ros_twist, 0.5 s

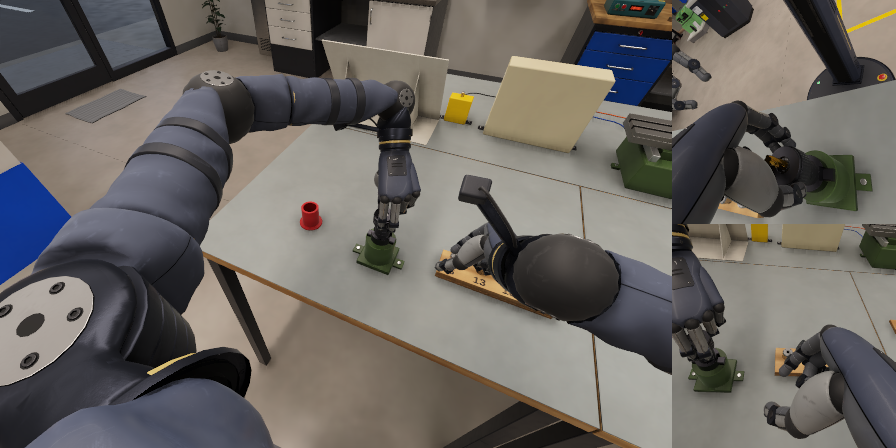R 456 91 1063, 0 50 -86, 100 -8 -4, 19, tips 15 23 124, 15 70 125, 7 43 74, -10 40 66, -21 39 60. L 522 250 999, 1 -1 -100, 75 66 0, 35, tips 16 -19 124, 25 -68 126, 6 -69 126, -10 -43 56, -22 -42 51. Base. Camera 112 49 1453, 53 43 -73, 62 -78 0

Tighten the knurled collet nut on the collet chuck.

right_twist: {linear: {x: 0.000, y: 0.000, z: 0.000}, angular: {x: 0.00, y: 0.00, z: 0.00}}
right_gripper: {position: 0.019}
right_thumb: {thumb_x: 0.000, thumb_y: 0.000, thumb_z: 0.000}
right_index: {index_x: 0.000, index_y: 0.000, index_z: 0.000}
right_middle: {middle_x: 0.000, middle_y: 0.000, middle_z: 0.000}
right_ring: {ring_x: 0.000, ring_y: 0.000, ring_z: 0.000}
right_little: {little_x: 0.000, little_y: 0.000, little_z: 0.000}
left_twist: {linear: {x: 0.000, y: 0.002, z: 0.000}, angular: {x: 0.01, y: 0.01, z: -1.75}}
left_gripper: {position: 0.020}
left_thumb: {thumb_x: 0.000, thumb_y: 0.000, thumb_z: 0.000}
left_index: {index_x: 0.000, index_y: 0.000, index_z: 0.000}
left_middle: {middle_x: 0.000, middle_y: 0.000, middle_z: 0.000}
left_ring: {ring_x: 0.000, ring_y: 0.000, ring_z: 0.000}
left_little: {little_x: 0.000, little_y: 0.000, little_z: 0.000}
cmd_vel: {linear: {x: 0.000, y: 0.000}, angular: {z: 0.000}}
